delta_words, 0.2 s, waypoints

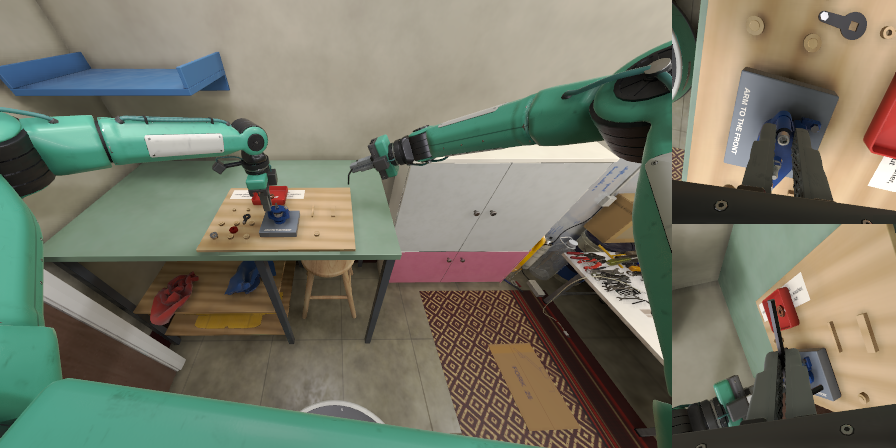R 59 358 620, -81 50 30, 47 87 -16, 4. L -209 433 529, 0 100 0, -10 0 99, 14. Camera 535, 0 70 72, 100 0 0

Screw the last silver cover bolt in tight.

R right 0 close 4 L right 0 ccw 3
